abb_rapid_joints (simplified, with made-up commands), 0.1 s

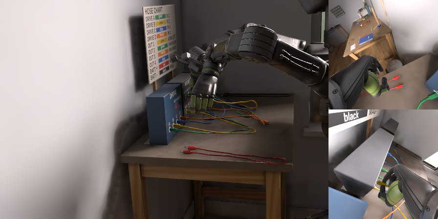R joints 113 -2 -117 64 -83 102 -28, 561 -57 105, 20 4 -98, -4 -100 -5, 0, tips 18 35 106, 19 56 108, 7 45 63, -10 42 56, -22 41 51. L joints 128 42 -121 111 -94 104 -26, 469 285 137, 24 0 -97, 1 -100 0, 9, tips 18 -30 106, 18 -65 108, 7 -43 74, -10 -40 66, -22 -39 59. Torso joints 256. Base. Camera 136 1535 504, 32 -91 -26, -95 -31 -7
T_ROB_R: MoveAbsJ [113.1,-1.9,-117.0,63.6,-82.5,102.5,-27.7], v10, fine, tool0;
T_ROB_R: g_MoveTo 0.4;
T_ROB_R: Set_thumb [17.7,34.9,106.0];
T_ROB_R: Set_index [18.6,56.0,107.7];
T_ROB_R: Set_middle [6.7,44.5,62.9];
T_ROB_R: Set_ring [-10.0,42.1,56.2];
T_ROB_R: Set_little [-21.7,41.4,51.1];
T_ROB_L: MoveAbsJ [128.1,41.6,-120.9,110.9,-94.1,103.9,-26.4], v10, fine, tool0;
T_ROB_L: g_MoveTo 9.3;
T_ROB_L: Set_thumb [17.6,-29.7,106.3];
T_ROB_L: Set_index [17.5,-64.5,107.9];
T_ROB_L: Set_middle [6.7,-43.4,73.7];
T_ROB_L: Set_ring [-10.0,-40.5,65.6];
T_ROB_L: Set_little [-21.6,-38.8,59.3];
Set_torso [256.0];
Set_base [0.0,0.0,0.0];

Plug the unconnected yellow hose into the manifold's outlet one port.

T_ROB_R: MoveAbsJ [111.2,-2.2,-114.9,60.9,-85.4,103.8,-29.1], v150, fine, tool0;
T_ROB_R: g_MoveTo 0.5;
T_ROB_R: Set_thumb [19.4,49.5,97.9];
T_ROB_R: Set_index [21.8,41.8,98.4];
T_ROB_R: Set_middle [6.7,44.0,63.5];
T_ROB_R: Set_ring [-10.5,41.6,56.6];
T_ROB_R: Set_little [-21.0,40.6,51.8];
T_ROB_L: g_MoveTo 9.6;
T_ROB_L: Set_thumb [17.1,-30.1,106.4];
T_ROB_L: Set_index [17.5,-64.1,107.2];
T_ROB_L: Set_middle [6.6,-43.4,73.8];
T_ROB_L: Set_ring [-10.0,-40.5,65.8];
T_ROB_L: Set_little [-21.4,-38.8,59.3];
